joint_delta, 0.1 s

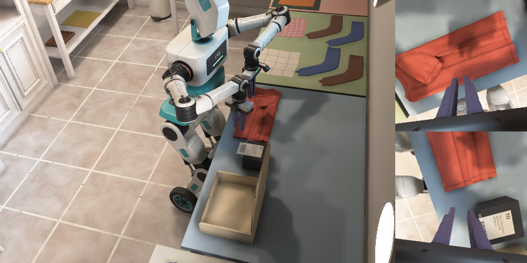R joints 110 49 -105 127 -79 83 -3, 350 -180 132, 0 0 -100, 98 -20 0, 28. L joints 107 25 -97 125 -78 82 -83, 304 59 138, 0 0 -100, -2 -100 0, 15. Torso joints 311. Base. Camera 953 -1439 1452, -40 60 -69, 86 50 -7

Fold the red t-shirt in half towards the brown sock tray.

R497487500486500497529504 L500499499501499498512504 B500500500
